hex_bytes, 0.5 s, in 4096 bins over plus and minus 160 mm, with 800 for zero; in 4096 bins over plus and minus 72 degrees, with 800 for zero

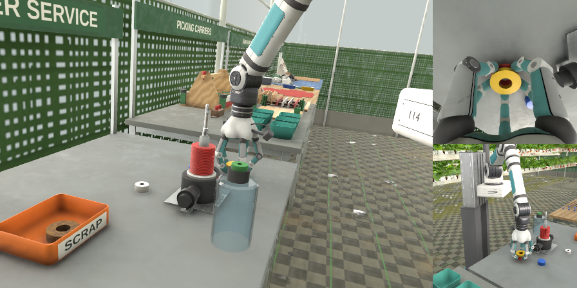R 87 324 947, 0 100 0, -99 0 16, 50, tips 0 -33 146, 31 -10 146, 20 27 146, -19 26 146, -31 -10 147. Base. Camera 353, 2 27 96, 100 -9 0

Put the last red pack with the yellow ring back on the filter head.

8FB8552FC801802809C6E800800800800800800800800800800800800800800800800800800
